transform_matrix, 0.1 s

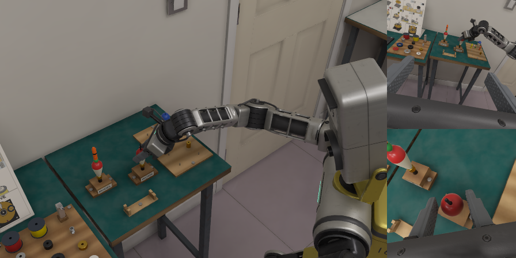R 639 -53 100, 66 5 -75, 7 -100 0, 44. L 160 374 322, 82 -53 -23, -54 -84 1, 110. Base. Camera 204 754 998, 23 -71 -66, -95 -32 1
right matrix: 0.749 0.068 0.660 0.639 0.050 -0.998 0.047 -0.053 0.661 -0.002 -0.750 0.100; gripper: 0.044
left matrix: 0.194 -0.540 0.819 0.160 -0.117 -0.842 -0.527 0.374 0.974 0.007 -0.226 0.322; gripper: 0.110
base: 0.000 0.000 0.000

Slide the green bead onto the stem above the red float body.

right matrix: 0.749 0.068 0.659 0.627 0.050 -0.998 0.046 -0.055 0.661 -0.002 -0.750 0.104
